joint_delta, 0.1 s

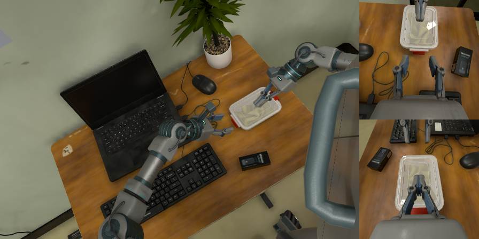R joints 78 58 -92 80 -36 59 -93, 536 -234 68, 3 83 -56, 100 -3 2, 0. L joints 76 21 -83 81 -76 48 -45, 538 -92 73, -2 -74 -67, -100 2 0, 49. Torso joints 280. Camera 109 80 1072, 47 -5 -88, -49 -84 -22

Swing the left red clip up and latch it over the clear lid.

R497494492496490495504501 L484469492454495499475500 T499
